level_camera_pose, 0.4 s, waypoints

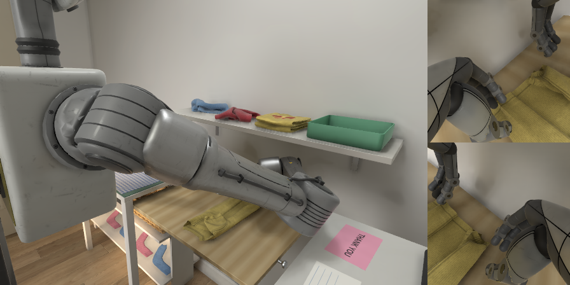R 217 520 905, -10 99 10, 49 -4 87, 28, tips 15 28 134, 25 73 135, 6 73 135, -11 74 131. L 103 522 1002, 9 99 -10, -85 3 -52, 28, tips 15 -29 134, 25 -73 135, 6 -73 135, -11 -74 131. Base. Camera 1299, 1 29 96, 100 -2 0
R554630476490599510549496587028t500500500i500500500m500500500r500500500 L526631501509599490415503448028t500500500i500500500m500500500r500500500 B500500500

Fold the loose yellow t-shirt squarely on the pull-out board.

R550631485490599510549496587029m500501500 L530631504510599490415503448029t500500499
